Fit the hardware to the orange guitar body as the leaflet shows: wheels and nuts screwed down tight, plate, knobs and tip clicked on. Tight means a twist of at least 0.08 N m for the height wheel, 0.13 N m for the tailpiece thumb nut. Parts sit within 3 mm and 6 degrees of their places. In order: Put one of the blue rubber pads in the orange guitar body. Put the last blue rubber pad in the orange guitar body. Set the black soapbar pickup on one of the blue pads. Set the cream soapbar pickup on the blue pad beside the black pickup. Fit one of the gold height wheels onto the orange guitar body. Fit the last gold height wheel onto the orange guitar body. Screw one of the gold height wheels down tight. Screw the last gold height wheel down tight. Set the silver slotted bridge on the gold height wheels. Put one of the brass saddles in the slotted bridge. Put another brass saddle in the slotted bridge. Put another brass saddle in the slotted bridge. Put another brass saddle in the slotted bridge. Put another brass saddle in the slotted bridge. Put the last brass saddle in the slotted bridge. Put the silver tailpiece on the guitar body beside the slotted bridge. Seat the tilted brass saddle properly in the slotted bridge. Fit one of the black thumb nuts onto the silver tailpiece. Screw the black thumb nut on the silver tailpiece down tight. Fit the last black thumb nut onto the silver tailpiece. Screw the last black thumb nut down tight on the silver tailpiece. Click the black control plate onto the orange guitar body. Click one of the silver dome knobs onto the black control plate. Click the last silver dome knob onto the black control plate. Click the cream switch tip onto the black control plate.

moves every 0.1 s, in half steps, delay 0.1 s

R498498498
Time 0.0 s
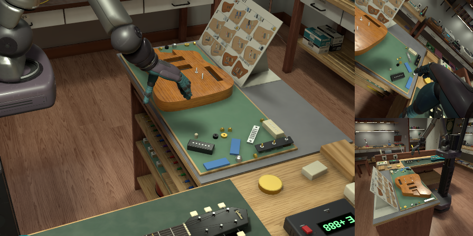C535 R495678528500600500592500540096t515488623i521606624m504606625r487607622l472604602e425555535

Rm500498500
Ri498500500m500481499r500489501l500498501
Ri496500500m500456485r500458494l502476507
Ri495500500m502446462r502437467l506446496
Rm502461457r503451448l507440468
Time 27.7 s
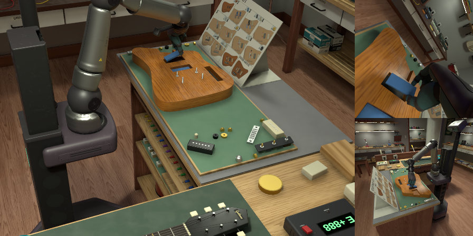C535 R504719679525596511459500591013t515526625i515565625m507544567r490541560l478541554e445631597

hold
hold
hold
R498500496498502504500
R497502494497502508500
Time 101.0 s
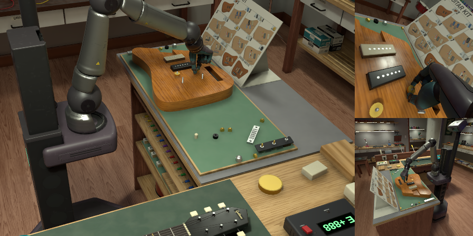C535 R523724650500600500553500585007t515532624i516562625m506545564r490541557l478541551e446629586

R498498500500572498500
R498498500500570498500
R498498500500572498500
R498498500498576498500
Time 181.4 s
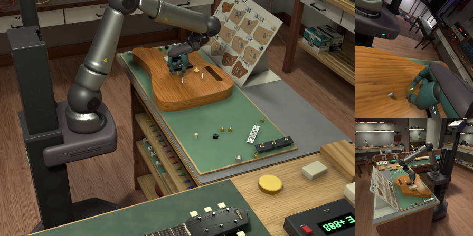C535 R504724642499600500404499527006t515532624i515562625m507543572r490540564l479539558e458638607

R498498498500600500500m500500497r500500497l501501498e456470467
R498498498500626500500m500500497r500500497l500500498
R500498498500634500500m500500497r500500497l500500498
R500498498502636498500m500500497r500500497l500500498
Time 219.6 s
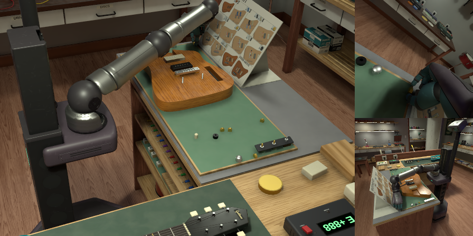C535 R524735735499600501468499595011t515528624i515566625m506543574r490540567l479539560e484692638

hold
hold
Rt499504500i500497500
hold
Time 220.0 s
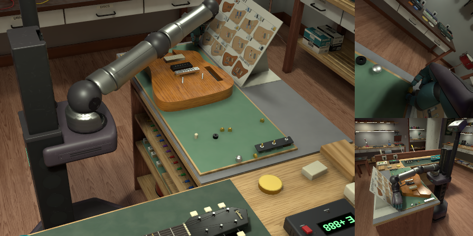C535 R524735735500600501468499595011t516528624i515566625m506543574r490540567l479539560e483694639

Rt499505500i500497501
Rt499506500i500497501
R498502498i500495500
Rt499507499i501493499
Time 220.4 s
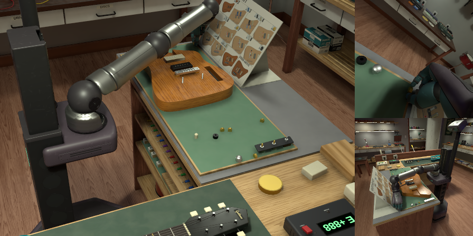C535 R524735734500600501468499595007t516530625i515562626m506543574r490540567l479539560e483694639

Rt499508499i501493500
Rt499509499
Rt499507498i500497499m500500499r500500499l500500499
Rt499508497i500496497m500500497r500500497l500500497
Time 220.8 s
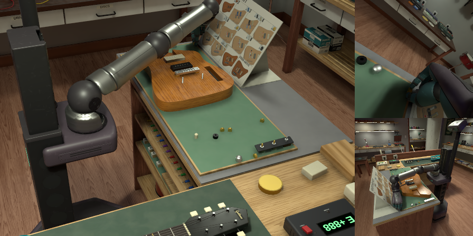C535 R524735734500600501468499595004t516531626i516557627m506543574r490540567l479539560e483694639

hold
Ri500497499m500500497r500500497l500500497
Rm500500497r500500497
hold
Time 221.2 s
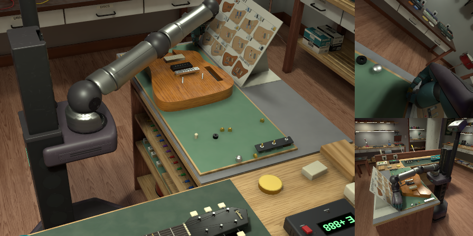C535 R524735734499600501468499595004t516532625i516557625m506543571r490540563l479539556e483694639

hold
R496484486m500500499r500501499l500501499
R496468470502500502500
R497452440502500504500
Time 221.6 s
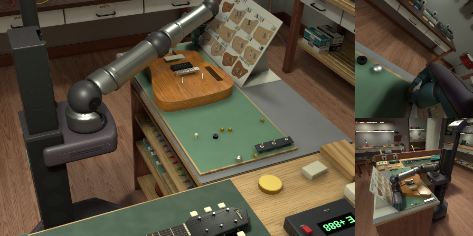C535 R524735734499600501468499595003t515533625i516558626m506544569r490540561l479540555e483693639

R496446412503500506500t502505499
R494448386503498506500
R492452364503496508500e531404357
R490458350503496510500e525418352
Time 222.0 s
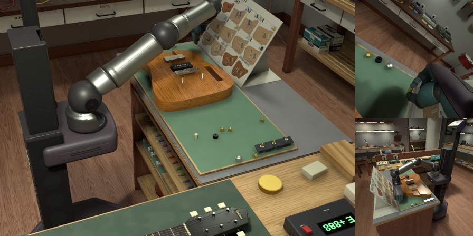C535 R523726719497600502468497595003t516533625i516558626m506544569r490541561l479540555e490676621

R489462344501496512500
R489466342502494514500
R491470342502494514500
R491474342502494514500
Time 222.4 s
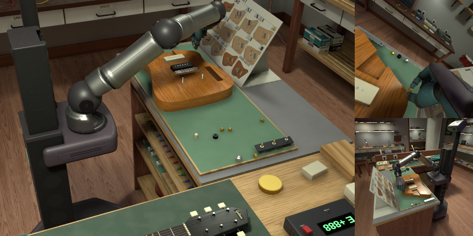C535 R522720694491600504466494594003t516533625i516558626m506544569r490541561l479540555e493662596

R491476340502496514500
R491480344501496512500
R492486348501496512500
R492494366
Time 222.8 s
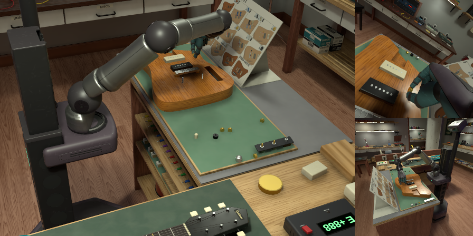C535 R521716667484599504464490593003t516533625i516558626m506544569r490541561l479540555e489654574

R493502392501496506500
R495504428
R497504462
hold
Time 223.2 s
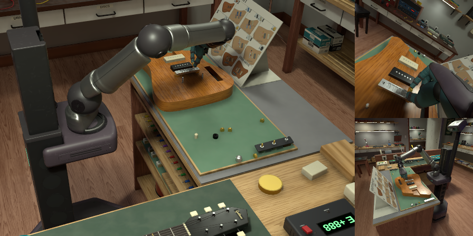C535 R520717650481598505463488592003t516533625i516558626m506544569r490541561l479540555e485651561

hold
hold
hold
Rt499505499i501495498
hold
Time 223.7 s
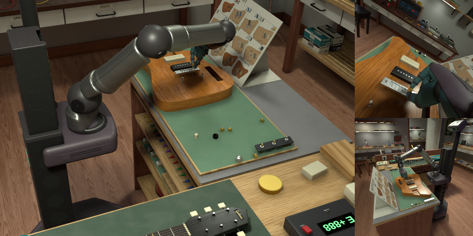C535 R520717649481598504463489592003t516533625i516558626m506544569r490541561l479540555e484651560

R500500500
hold
hold
hold
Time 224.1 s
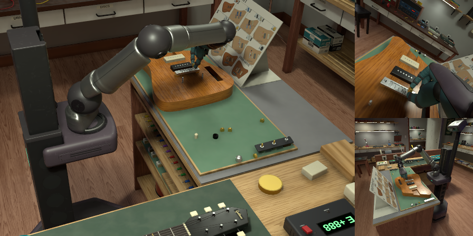C535 R520717649481598504463489592003t515533625i516558625m506544569r490541561l479540555e485652561

hold
R496504498500502500500
R494510499
R496514498
R498512498t501505499
R500508498
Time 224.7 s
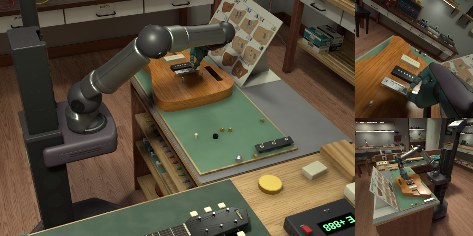C535 R520718649481598504463489592003t515533625i516558625m506544569r490541561l479540555e485652560

R500504498
R502502498
R502502498
R500502498
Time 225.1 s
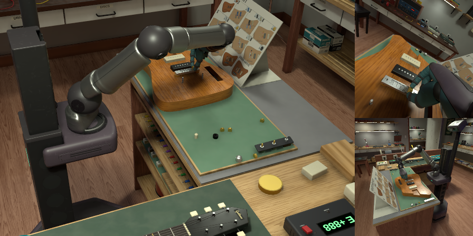C535 R520720649481598505463489592003t515533625i516558625m506544569r490541561l479540555e485652560

R498502498
hold
hold
hold
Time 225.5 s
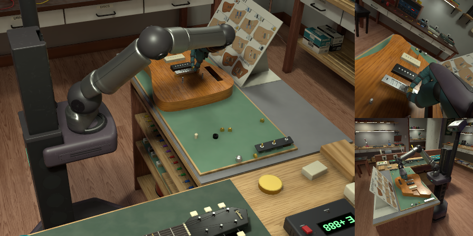C535 R520720649481598505463489592003t515533625i516558625m506544569r490541561l479540555e485652560

Rt501503499i500498499
Rt500499500i500499500
Rt500498500i500502500
Rt500496500i500504500
Rt500494500i499507500m500500501r500500501l500500501
